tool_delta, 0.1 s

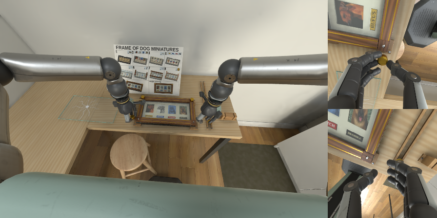R 215 565 331, 0 100 1, 90 0 43, 22, tips 0 -20 145, 23 19 147, 0 19 147, -23 19 147. L -182 576 359, 0 100 3, 4 3 -100, 18, tips 0 18 144, 23 -10 146, 0 -17 147, -23 -9 146. Base. Head 4 54. Camera 646, 0 82 58, 100 0 0

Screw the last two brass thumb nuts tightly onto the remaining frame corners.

R501510501501499544514t500492500i500507500m500507500r500507500 L500500500500500500485t500495498i500502499m500507498r500500500 B500500500 E499500
